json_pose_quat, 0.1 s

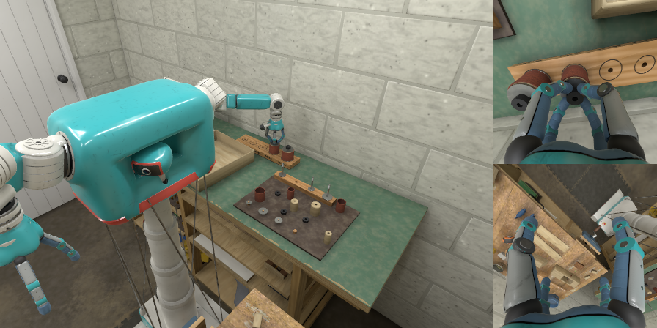R 298 -380 454, 1 -9 -100, 2 100 -9, 126, tips 0 -73 123, 72 0 123, 0 72 123, -72 0 123. L -15 736 102, 0 0 -100, -83 -56 0, 20, tips 0 14 122, 14 0 122, 0 -19 122, -19 0 123. Base. Camera 775 -360 901, -55 61 -58, 75 66 -1
{"right": {"position": [0.298, -0.380, 0.454], "rotation": [0.005, 0.011, 0.999, -0.044], "gripper": 0.126, "thumb": [0.000, -0.073, 0.123], "index": [0.072, 0.000, 0.123], "middle": [0.000, 0.072, 0.123], "ring": [-0.072, 0.000, 0.123]}, "left": {"position": [-0.015, 0.736, 0.102], "rotation": [0.000, -0.884, 0.468, 0.001], "gripper": 0.020, "thumb": [0.000, 0.014, 0.122], "index": [0.014, 0.000, 0.122], "middle": [0.000, -0.019, 0.122], "ring": [-0.019, 0.000, 0.123]}, "base": [0.000, 0.000, 0.000]}

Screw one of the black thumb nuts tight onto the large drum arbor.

{"right": {"position": [0.298, -0.379, 0.454]}, "left": {"position": [-0.014, 0.739, 0.101], "rotation": [0.001, -0.755, 0.656, 0.000], "gripper": 0.005, "thumb": [0.000, 0.007, 0.118], "index": [0.003, -0.001, 0.116], "middle": [0.000, -0.005, 0.116], "ring": [-0.004, -0.001, 0.116]}}
